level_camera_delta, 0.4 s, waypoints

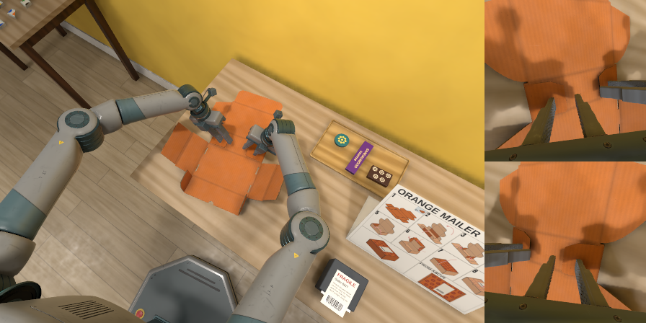R -6 1012 455, -38 91 17, 83 42 -37, 39. L -112 1012 500, 38 91 -17, 83 -41 -36, 39. Base. Camera 1042, -4 93 37, 100 4 0

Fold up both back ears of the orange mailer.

R511425475496500490497 L471455516506500514492 B500500500
